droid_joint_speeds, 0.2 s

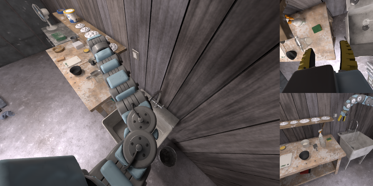R joints -27 33 -34 2 4 -30 75, 259 694 1279, 7 24 -97, 38 -91 -20, 73. Torso joints 490. Base. Camera 248 63 1825, 22 48 -85, 91 -41 0

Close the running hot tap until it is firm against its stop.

[0.06, 0.01, -0.02, -0.03, -0.03, 0.04, -0.09, 0.21, 0.000, 0.000, 0.000, 0.00]
